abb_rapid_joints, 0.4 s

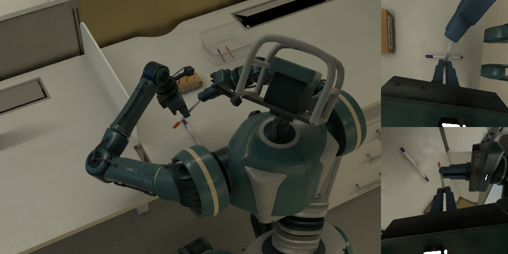R joints 49 28 -44 133 -128 85 -84, 405 0 159, 44 62 -65, 13 67 73, 8. L joints 63 31 -52 108 88 -98 148, 414 61 110, -9 -40 -91, -98 18 2, 8. Torso joints 246. Base. Camera -682 635 1466, 58 -31 -76, -47 -88 0
T_ROB_R: MoveAbsJ [49.1,27.7,-44.3,132.6,-128.0,84.6,-83.5], vmax, fine, tool0;
T_ROB_R: g_MoveTo 8.1;
T_ROB_L: MoveAbsJ [62.5,31.5,-51.8,107.7,87.7,-97.8,148.4], vmax, fine, tool0;
T_ROB_L: g_MoveTo 7.8;
Set_torso [246.2];
Set_base [0.0,0.0,0.0];

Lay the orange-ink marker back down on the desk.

T_ROB_R: MoveAbsJ [49.0,27.8,-44.3,132.3,-127.3,84.4,-83.8], vmax, fine, tool0;
T_ROB_R: g_MoveTo 0.0;
T_ROB_L: MoveAbsJ [62.6,31.7,-51.4,108.0,88.0,-97.4,148.2], vmax, fine, tool0;
T_ROB_L: g_MoveTo 0.0;
Set_base [0.0,0.3,0.0];
